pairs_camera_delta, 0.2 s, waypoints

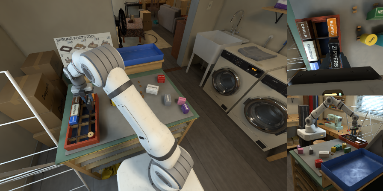R -368 28 754, 0 68 73, 96 -20 18, 32. Base. Camera 715, 0 -68 -73

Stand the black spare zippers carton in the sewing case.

position x=-1 y=+19 z=+20 rotation rx=+0.0 ry=-0.2 rz=+0.1 grip=-3 | base forward=+0 left=+0 turn_left=+0.0
